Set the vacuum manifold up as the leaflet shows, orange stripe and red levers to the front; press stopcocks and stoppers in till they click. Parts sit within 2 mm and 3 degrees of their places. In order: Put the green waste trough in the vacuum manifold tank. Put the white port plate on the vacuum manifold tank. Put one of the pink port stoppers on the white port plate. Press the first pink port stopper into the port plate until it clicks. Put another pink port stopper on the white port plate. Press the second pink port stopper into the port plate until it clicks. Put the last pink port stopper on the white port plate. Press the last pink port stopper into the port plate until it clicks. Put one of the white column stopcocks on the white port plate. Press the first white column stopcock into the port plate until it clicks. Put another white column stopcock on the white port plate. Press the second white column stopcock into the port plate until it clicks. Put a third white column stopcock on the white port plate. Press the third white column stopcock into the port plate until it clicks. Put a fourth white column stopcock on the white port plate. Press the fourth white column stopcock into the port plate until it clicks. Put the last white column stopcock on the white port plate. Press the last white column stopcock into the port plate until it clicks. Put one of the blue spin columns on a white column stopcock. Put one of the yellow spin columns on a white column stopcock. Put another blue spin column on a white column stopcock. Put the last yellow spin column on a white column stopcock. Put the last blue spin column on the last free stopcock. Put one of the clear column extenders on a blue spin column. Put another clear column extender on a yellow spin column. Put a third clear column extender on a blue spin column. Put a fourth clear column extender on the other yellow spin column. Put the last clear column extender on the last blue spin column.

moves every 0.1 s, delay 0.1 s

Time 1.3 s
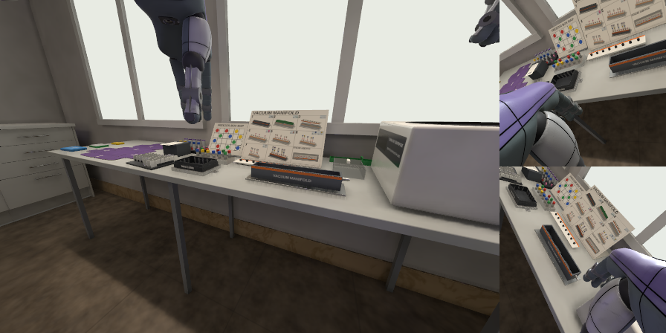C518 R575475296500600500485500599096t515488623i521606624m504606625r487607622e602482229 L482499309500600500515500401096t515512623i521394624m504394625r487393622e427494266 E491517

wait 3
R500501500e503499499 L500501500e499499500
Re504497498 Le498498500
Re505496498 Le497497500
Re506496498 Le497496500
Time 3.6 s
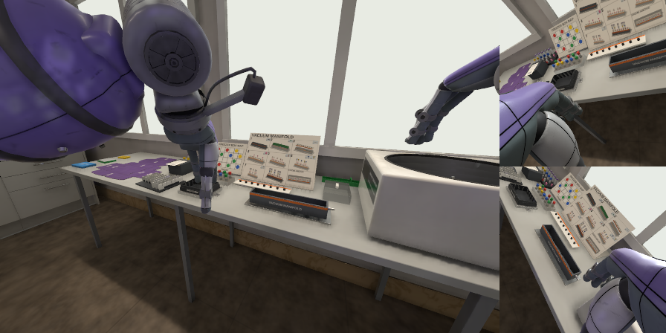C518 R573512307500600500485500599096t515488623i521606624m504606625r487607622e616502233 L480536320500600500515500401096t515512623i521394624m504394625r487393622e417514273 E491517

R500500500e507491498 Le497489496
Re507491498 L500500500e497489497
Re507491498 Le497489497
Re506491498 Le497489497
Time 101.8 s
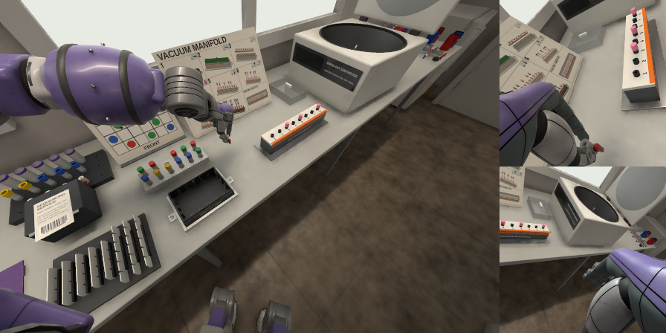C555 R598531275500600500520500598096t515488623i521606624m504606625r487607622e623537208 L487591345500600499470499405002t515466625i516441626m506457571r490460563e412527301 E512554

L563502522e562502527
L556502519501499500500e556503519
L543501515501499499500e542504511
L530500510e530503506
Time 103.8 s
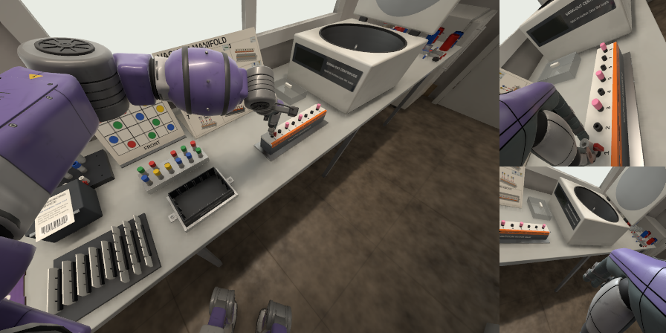C555 R598532275500600500520500598096t515488623i521606624m504606625r487607622e623537208 L518595357502600501462502408002t515466625i516441626m506456571r490460563e437531310 E512554

Lt500502500i500498500m500500501
Lt500502500i500498500
Lt500503500i500497500
Lt500506500i499494500r500500501
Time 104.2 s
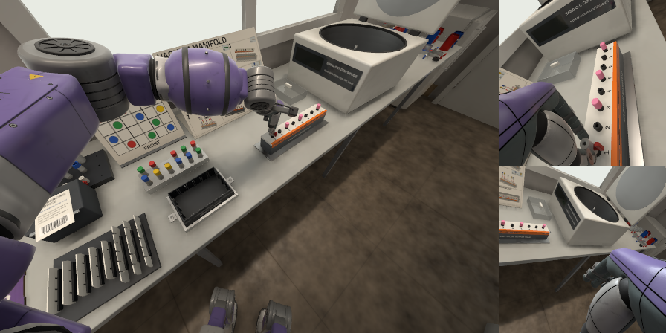C555 R598532275500600500520500598096t515488623i521606624m504606625r487607622e623537208 L518596357502600501462502407006t515468625i516439626m506456572r490460563e437531310 E512554

Lm500500501r500500502
Lm500500502
Li500499500r500500502
L501498500
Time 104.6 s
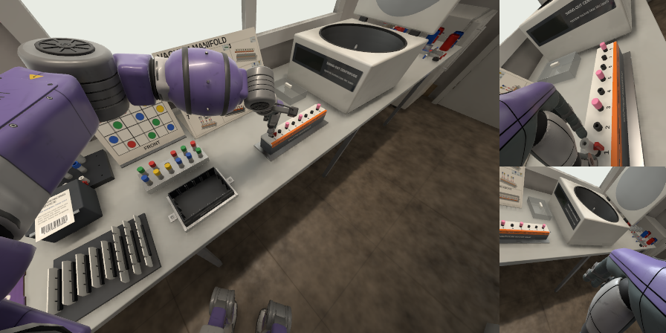C555 R598532275500600500520500598096t515488623i521606624m504606625r487607622e623537208 L518595357502600501462502407013t515473625i515434626m506456573r490460565e437531310 E512554

L501490501499500501500r500500501
L502484502499500502500r500500501
L504487509499500502500
L507495514e513494502
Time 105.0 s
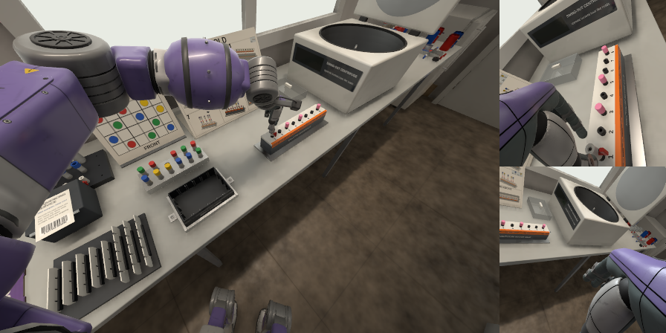C555 R598532275500600500520500598096t515488623i521606624m504606625r487607622e623537208 L519591358500600500462500407013t515473625i515434626m506456574r490460566e439529311 E512554

L505499511
L502500504
hold
hold
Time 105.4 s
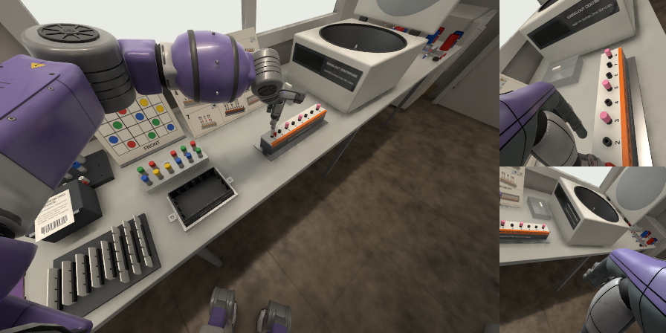C555 R598532275500600500520500598096t515488623i521606624m504606625r487607622e623537208 L520591361500600500462500407013t515473625i515434626m506456574r490460566e442528311 E512554

L498500493
L496501488
L495504489
L496508493
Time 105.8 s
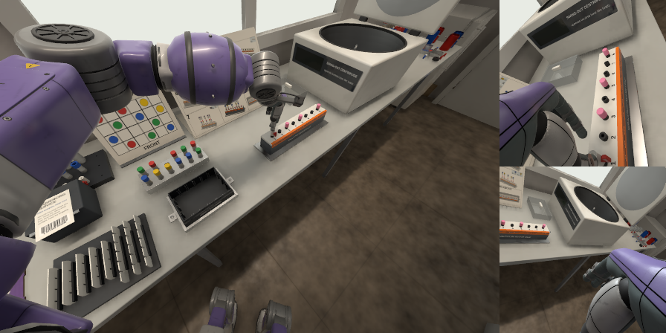C555 R598532275500600500520500598096t515488623i521606624m504606625r487607622e623537208 L519591358500600500462500408013t515473625i515434626m506456574r490460566e439528311 E512554

L499511497
L500511499
L500507500
hold
